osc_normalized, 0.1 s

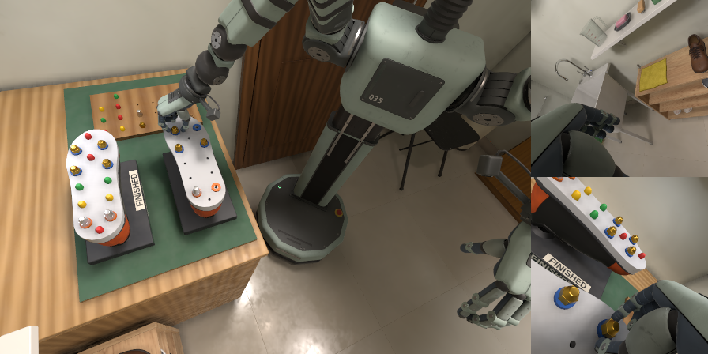R 380 -474 188, 0 0 -100, 52 -86 0, 13, tips 13 22 104, 13 58 105, 5 36 62, -8 34 55. L 546 136 379, 0 0 -100, -100 0 0, 81, tips 13 10 103, 18 -89 104, 3 -89 105, -11 -90 102. Base. Camera 750 -158 737, -53 -8 -84, -38 91 15

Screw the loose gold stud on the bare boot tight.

[-0.001, -0.003, -0.001, -0.005, -0.003, 0.100, 0.81, -0.004, 0.007, 0.000, 0.000, 0.000, 0.000, 0.000, 0.000, 0.000, 0.000, 0.000, 0.000, -0.002, -0.004, 0.001, 0.000, 0.000, 0.000, -1.00, 0.000, 0.000, 0.000, 0.000, 0.000, 0.000, 0.000, 0.000, 0.000, 0.000, 0.000, 0.000, 0.000, 0.000, 0.000]
